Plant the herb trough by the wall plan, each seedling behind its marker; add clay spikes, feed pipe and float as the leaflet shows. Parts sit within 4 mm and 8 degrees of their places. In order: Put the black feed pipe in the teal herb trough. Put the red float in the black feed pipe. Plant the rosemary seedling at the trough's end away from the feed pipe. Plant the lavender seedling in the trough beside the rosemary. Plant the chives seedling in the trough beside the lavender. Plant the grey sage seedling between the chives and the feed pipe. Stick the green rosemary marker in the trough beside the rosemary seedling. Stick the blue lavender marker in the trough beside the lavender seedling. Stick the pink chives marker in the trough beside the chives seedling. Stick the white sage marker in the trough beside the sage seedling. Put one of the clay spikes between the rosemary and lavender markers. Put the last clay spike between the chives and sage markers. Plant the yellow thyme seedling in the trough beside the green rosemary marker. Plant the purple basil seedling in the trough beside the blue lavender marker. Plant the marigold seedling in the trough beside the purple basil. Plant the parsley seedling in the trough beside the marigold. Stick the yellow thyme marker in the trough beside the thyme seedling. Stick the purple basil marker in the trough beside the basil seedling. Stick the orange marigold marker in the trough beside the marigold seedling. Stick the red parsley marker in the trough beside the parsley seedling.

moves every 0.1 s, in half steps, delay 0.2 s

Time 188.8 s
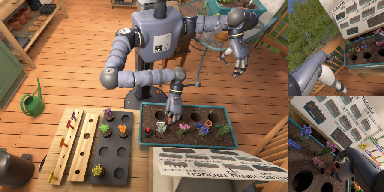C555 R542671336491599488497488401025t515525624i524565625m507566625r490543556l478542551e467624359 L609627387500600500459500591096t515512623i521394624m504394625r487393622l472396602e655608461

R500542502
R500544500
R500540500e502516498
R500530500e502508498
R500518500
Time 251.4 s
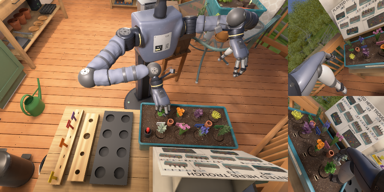C555 R530672350499600492544493411051t515514624i524580625m506580625r490540566l479539560e439634367 L609627387500600500459500591096t515512623i521394624m504394625r487393622l472396602e655608461

R426502460495522495500
R420508457493530493500
R420512457493536491500e444500544
R424514457493538491500e451498541
R428512458493536493500 L502500500
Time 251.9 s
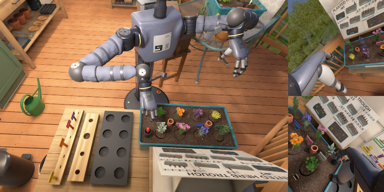C555 R512670340502599489526489404051t515514624i524580625m506580625r490540566l479539560e426633375 L609627387500600500459500591096t515512623i521394624m504394625r487393622l472396602e655608461

R426512460493536493500
R424512459493538493500
R424514459493538493500
R426512460493536493500
R426512460493536491500
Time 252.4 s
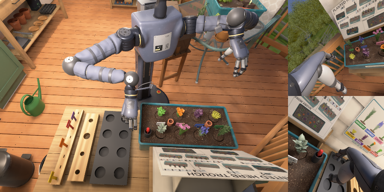C555 R492673328504598481490482402051t515514624i524580625m506580625r490540566l479539560e415633386 L609627387500600500459500591096t515512623i521394624m504394625r487393622l472396602e655608461

R426512458493538491500
R426514458493538493500
R426514460491536492500
R426512460491536492500
R426512460493536493500
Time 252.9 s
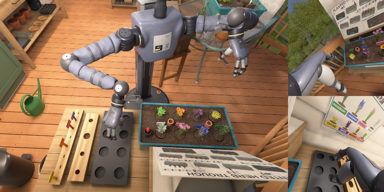C555 R471677316504596474456478413051t515514624i524580625m506580625r490540566l479539560e410634392 L609627387500600500459500591096t515512623i521394624m504394625r487393622l472396602e655608461

R427512460493536493500
R428512458493538493500
R428512458493538493500
R426512458493536493500e506498489
R426512460493536493500
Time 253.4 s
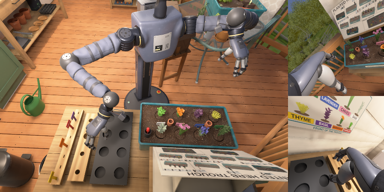C555 R451680304501594466427478435051t515514624i524580625m506580625r490540566l479539560e409634393 L609627387500600500459500591096t515512623i521394624m504394625r487393622l472396602e655608461

R427510460493538491500
R427514460493538491500
R426514458493536493500
R428512458493536493500
R427512460491538492500
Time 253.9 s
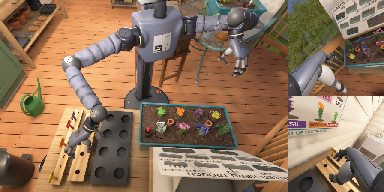C555 R430684293496592461408482466051t515514624i524580625m506580625r490540566l479539560e412635389 L609627387500600500459500591096t515512623i521394624m504394625r487393622l472396602e655608461

R428512458491538492500
R428512458493534493500
R428512458495528495500e543508458
R431510460496522497500e544504465
R443506466496514497500
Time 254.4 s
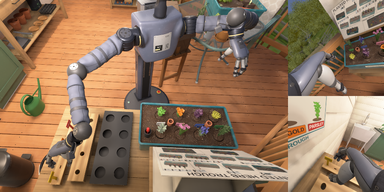C555 R409688281489590458401488500051t515514624i524580625m506580625r490540566l479539560e420639381 L609627387500600500459500591096t515512623i521394624m504394625r487393622l472396602e655608461

R459506475
R474504484498502502500
R485500492
hold
hold
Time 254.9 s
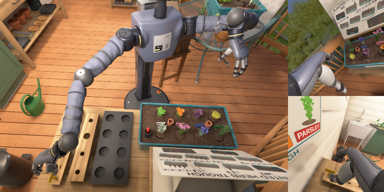C555 R397690274487589457401490509051t515514624i524580625m506580625r490540566l479539560e430640373 L609627386500600500459500591096t515512623i521394624m504394625r487393622l472396602e655608461

R502500500
hold
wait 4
R500500498
hold
hold
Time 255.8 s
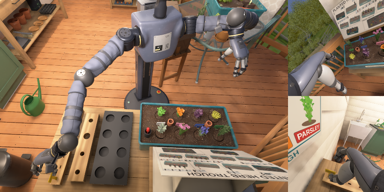C555 R397689274486589457401489509051t515514624i524580625m506580625r490540566l479539560e430641373 L609627387500600500459500591096t515512623i521394624m504394625r487393622l472396602e655608461

hold
R502512500t500508501i500492500m500491500
R504526501t500512501i500488500m500488500
R502540500t500512500i500488500m500488500
R498546500t500511500i500488500m500489500
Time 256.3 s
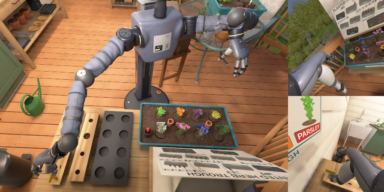C555 R397690274486589457401489509048t515515624i524578625m506578626r490540566l479539560e431641373 L609627387500600500459500591096t515512623i521394624m504394625r487393622l472396602e655608461

R498540500t500504500i500495500m500494500
R500526500t500503500i500495500m500495500
R498510502m500499499
Rt500506498i499496499m500496498l500500499
Rt500503500i500499500m500499500l501500500
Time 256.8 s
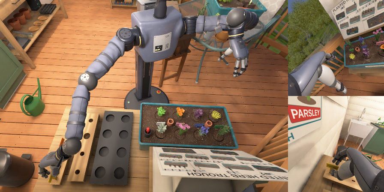C555 R397701273486589457401489509019t515528625i524563626m506563626r490540566l479539560e434646371 L609627386500600500459500591096t515512623i521394624m504394625r487393622l472396602e655608461

R500500500502500500500t500506498i499497499m500497499
Rt501511497i499495498m500495498r500500497l500501498
Rt500499500i500501500m500501500r500500501l499500500
Rt500496502l500500501
Rm500504502
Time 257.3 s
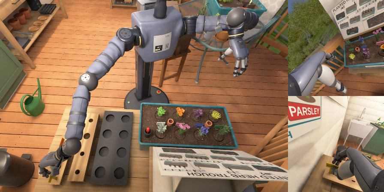C555 R397701274486589458401489509007t515536623i523558624m506558624r490540565l479539559e435646371 L609627387500600500459500591096t515512623i521394624m504394625r487393622l472396602e655608461

Rt500501501i500498501m500498501
Rt500505500i500496500m500496500
Rt500506500i500495500m500495500
Rt500505500i500494500m500495500
Rt500505500i500495500m500495500
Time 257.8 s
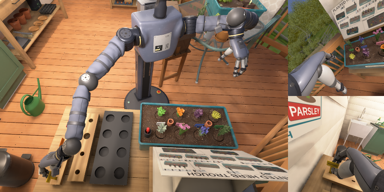C555 R397701274486590458401489509009t515535625i524559626m506559625r490540566l479539560e435646371 L609627387500600500459500591096t515512623i521394624m504394625r487393622l472396602e655608461

Rt500505500i500494500m500495500
Rt500503499i500498499m500499499r500500499
Rt500508497i499496498m499498498r500500498l500500498
Rt501513494i498494496m499496496r500500497l500500497
Rt502514494i499497497m499495497r500500497l501500497
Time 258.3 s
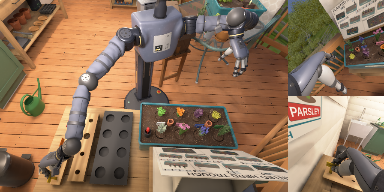C555 R397701274486589458401489509000t515539625i524554627m507554626r490540566l479539560e435646371 L609627387500600500459500591096t515512623i521394624m504394625r487393622l472396602e655608461

Rt502516495i499494497m500493498r500500497l501500497
Rt502514496r500500497
Rr500500497l500500498
Ri497492497r499500497l500500498
hold
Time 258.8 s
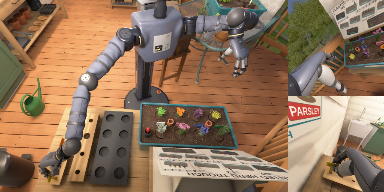C555 R397701274486590458401489509000t515541624i525553626m507554625r491540562l479539556e435646371 L609627387500600500459500591096t515512623i521394624m504394625r487393622l472396602e655608461

R500498500r500501497l500501498
R500490500
R500480500
R500466500m499493497r499501499l500501499
R502454500
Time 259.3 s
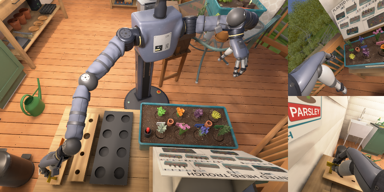C555 R397701274486590458401489509000t515541625i523553626m507553626r490541558l479540553e434645371 L609627386500600500459500591096t515512623i521394624m504394625r487393622l472396602e655608461

R500452502
R500458500i499492497r500501499l500501499
R498470500
R500482500
R500492500
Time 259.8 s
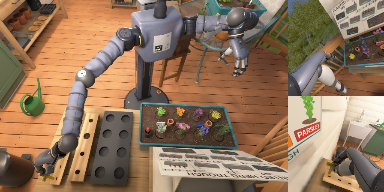C555 R397689274486590458401489509000t515540625i523553626m506553626r490542557l478541552e431641372 L609627387500600500459500591096t515512623i521394624m504394625r487393622l472396602e655608461

hold
hold
B499500502
B490500511
B475499528
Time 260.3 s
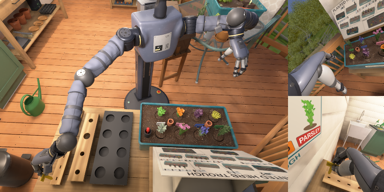C555 R397687274486590458401489509000t515540625i524553626m506553626r490542556l478542551e431640373 L609627387500600500459500591096t515512623i521394624m504394625r487393622l472396602e655608461

R503494507 B461498544
R504488511 L500494518 B454498552
R500490508498500500500 B454498550
R498500499 B462499542
B477499526
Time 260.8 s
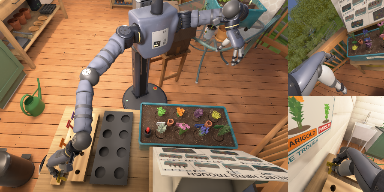C555 R416687273491590456401489497000t515540625i524553626m506553626r490542556l478542551e438640376 L613627411500600500448500586096t515512623i521394624m504394625r487393622l472396602e649608490

R499510491 L499504485
R498508493
hold
hold
hold
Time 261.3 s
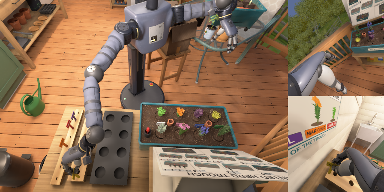C555 R428687275495589456401489489000t515540625i524553626m506553626r490542556l478542551e441640379 L613627428500600500441500581096t515512623i521394624m504394625r487393622l472396602e643608511

hold
hold
hold
hold
hold
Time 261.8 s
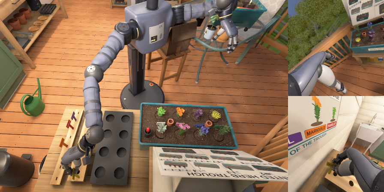C555 R428687275495589456401489489000t515540625i524553626m506553626r490542556l478542551e441640379 L613627429500600500441500581096t515512623i521394624m504394625r487393622l472396602e643608511

R499484502
R500466500
R502436501
R505412504500498500500
R510400506500494500500
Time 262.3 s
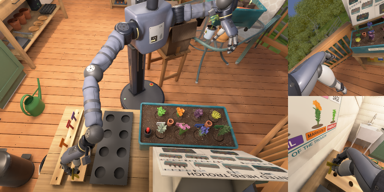C555 R428684275495589456401489489000t515540625i524553626m506553626r490542556l478542551e441639379 L613627429500600500441500581096t515512623i521394624m504394625r487393622l472396602e643608511

R518400509500492500500
R528408515499490502500
R538420519497488501500
R550432526497484501500e479478511
R561438532499482502500
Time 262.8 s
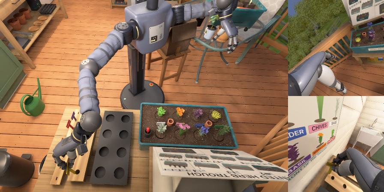C555 R431660277498589455402489484000t515540625i524553626m506553626r490542556l478542551e437631380 L613627429500600500441500581096t515512623i521394624m504394625r487393622l472396602e643608511

R572450536499482502500
R583462540500480500500
R596474545498478499500
R605484551497478501500
R608492554499478502500e505496498
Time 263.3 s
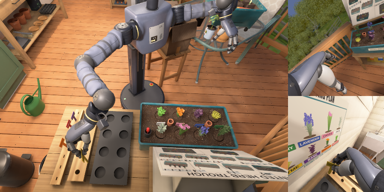C555 R450643286504589454406487467000t515540625i524553626m506553626r490542556l478542551e432628383 L613627429500600500441500581096t515512623i521394624m504394625r487393622l472396602e643608511

R610496555500476500500e511494494
R610496553500476500500e516498491
R610498553499476502500e524500488
R612498554499476502500e532496484
R612496554500476500500
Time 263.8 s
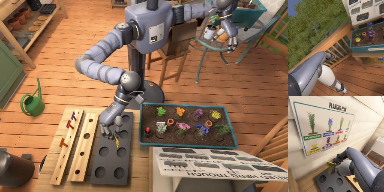C555 R480640300513588454416485448000t515540625i524553626m506553626r490542556l478542551e434627382 L613627429500600500441500581096t515512623i521394624m504394625r487393622l472396602e643608511

R610496553500476500500
R608498554499478502500
R608496554499478502500
R609494552499476502500e560490482
R610494553497476501500e561486485
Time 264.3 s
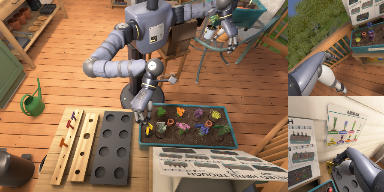C555 R507639314521587456428483433000t515540625i524553626m506553626r490542556l478542551e445627377 L613627429500600500441500581096t515512623i521394624m504394625r487393622l472396602e643608511

R610494555498476499500
R608496554500476500500
R608496554499476502500
R609496552497478501500e581488497
R609496552497478501500
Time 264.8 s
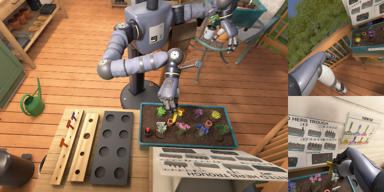C555 R541637330529587461446481418000t515540625i524553626m506553626r490542556l478542551e463625373 L614627429500600500441500581096t515512623i521394624m504394625r487393622l472396602e643608511

R608494554497476501500t502514495i497491497m499493496r500501499
R608496554497476501500
R609500552498476499500e580492514
R605506551500478500500e573488517
R595514547497478501500
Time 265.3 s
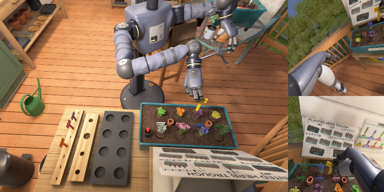C555 R571636345536587466466478409000t515540625i524553626m506553625r490543556l478542551e486623373 L614627429500600500441500581096t515512623i521394624m504394625r487393622l472396602e643608511

R586524544497480501500
R574538537500484500500
R563550531500486500500
R551566524498486499500
R540576519498490499500e522536509
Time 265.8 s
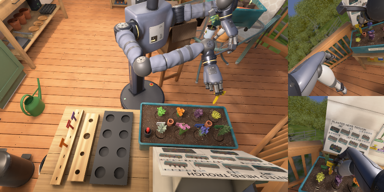C555 R596642358540587472484477404000t515540625i523553626m506553625r490543555l478542551e504624378 L614627429500600500441500581096t515512623i521394624m504394625r487393622l472396602e643608511

R525576514500494500500e511530504
R512566507
R504548501500498500500
R500528500
R497514501
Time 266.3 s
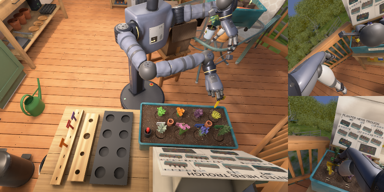C555 R606661362542587475491477403000t515540625i523553626m506553625r490543555l478542551e509633381 L614627429500600500441500581096t515512623i521394624m504394625r487393622l472396602e643609510

hold
R500500500
hold
hold
hold
Rt501514495m500494497
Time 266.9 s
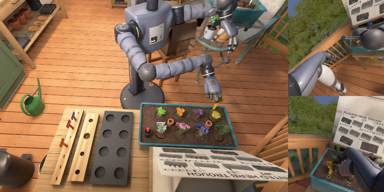C555 R606665362542587475492476403000t515540625i523553626m506553625r490543555l478542551e509636380 L614627429500600500441500581096t515512623i521394624m504394625r487393622l472396602e643609510

hold
R497498501
hold
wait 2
R501510498502500501500
R503518499504500500500
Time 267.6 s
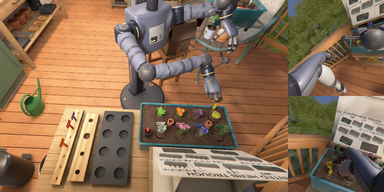C555 R606665362542587475492476403000t515540625i523553626m506553625r490543555l478542551e509636380 L614627429500600500441500581096t515512623i521394624m504394625r487393622l472396602e643609510

R502520501
R501518503
R499514502
R500508500
R499506497
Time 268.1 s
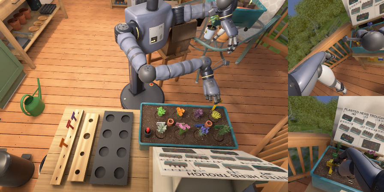C555 R606669362542588477492479403000t515540625i523553626m506553625r490543555l478542551e509638381 L614627429500600500441500581096t515512623i521394624m504394625r487393622l472396602e643609510

R500506496
R499508497
R498508499
R500504500
hold
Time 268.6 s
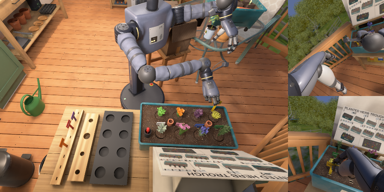C555 R606671362542588477492478403000t515540625i523553626m506553625r490543555l478542551e509639381 L614627429500600500441500581096t515512623i521394624m504394625r487393622l472396602e643609510

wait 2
R498506499
R499514497
R500524494497502501500
R500530489496502500500
R499534491496502500500e499514502
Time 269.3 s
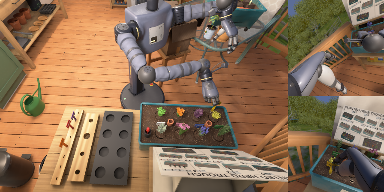C555 R606673362542588477492478403000t515540625i523553626m506553625r490543555l478542551e509640381 L614627429500600500441500581096t515512623i521394624m504394625r487393622l472396602e643609510

R498534493494504500500e505510504
R500530496494504500500
R501528498
R500522500
R500512500
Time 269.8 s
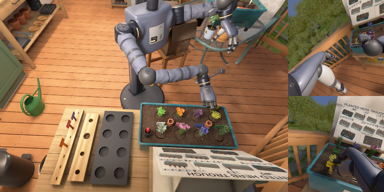C555 R606682359541587472489474404000t515540625i523553626m506553625r490543555l478542551e510644382 L614627429500600500441500581096t515512623i521394624m504394625r487393622l472396602e643608510

R498504499
hold
R501502498
hold
Rt500510496i499493497m500496498
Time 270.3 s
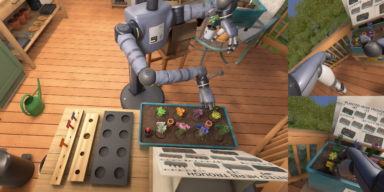C555 R606685359541586471489474404000t515540625i523553626m506553625r490543555l478542551e510646382 L614627429500600500441500581096t515512623i521394624m504394625r487393622l472396602e643608510

Rt500503499i500498499m500499499
Rt500499500i500501500m500501500
R500502500t500498500i499502500m500502500
Rt500497500i500503500m500503500
Rt500496500i500504500m500504500
Rt500493500i500507500m500508500r500498504l500498504
